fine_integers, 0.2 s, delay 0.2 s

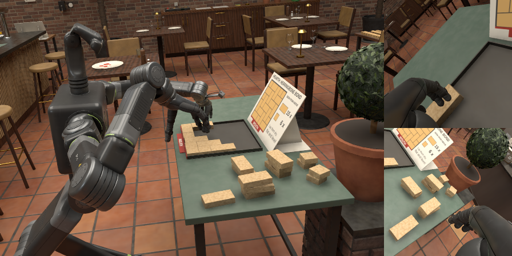R 331 -290 349, 0 0 -100, 94 35 0, 96, tips 15 -12 123, 21 106 124, 4 106 125, -13 107 122, -28 104 102. L 549 382 93, 1 3 -100, -37 -93 -4, 74, tips 15 -3 124, 23 -91 125, 6 -91 125, -10 -41 66, -21 -39 59. Base. Camera 198 -1231 783, 15 90 -41, 98 -19 -7
33135,-29007,34895,-17948,-25776,-64,9600,1494,-1204,12306,2111,10566,12424,395,10634,12532,-1255,10669,12162,-2815,10436,10223,54855,38250,9273,-30501,5813,-107,7351,1500,-271,12435,2348,-9123,12529,585,-9121,12506,-1033,-4066,6623,-2116,-3925,5944,0,0,0

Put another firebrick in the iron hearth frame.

33160,-29012,34903,-17944,-25773,-85,9600,1492,-1200,12307,2112,10562,12425,393,10631,12533,-1256,10666,12164,-2816,10434,10224,56406,26340,10543,-29389,11046,-40,7381,1508,-284,12432,2326,-9152,12523,580,-9138,12507,-1035,-4062,6626,-2080,-3931,5954,-1,-17,-1
